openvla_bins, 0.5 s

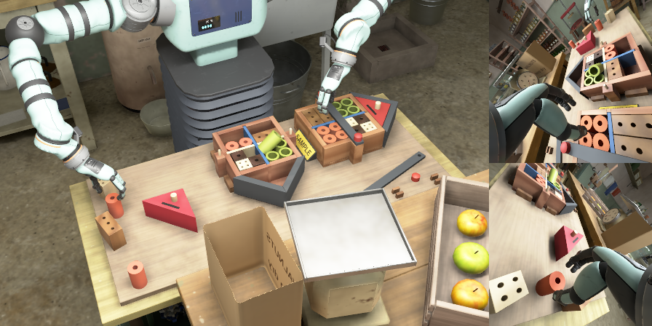R -338 73 1394, 4 72 69, 95 18 -25, 46, tips 13 10 105, 20 68 105, 5 69 105. L 223 -156 1489, 3 72 69, 48 -62 62, 39, tips 13 -13 105, 20 -65 105, 5 -65 105. Base. Camera 1107, -4 -72 -69

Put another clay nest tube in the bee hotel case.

129 127 128 128 128 128 147 128 128 128 128 128 128 128 128 128 128 128 128 128 128 128 124 128 128 128 128 128 128 128 128 128 128 128 128
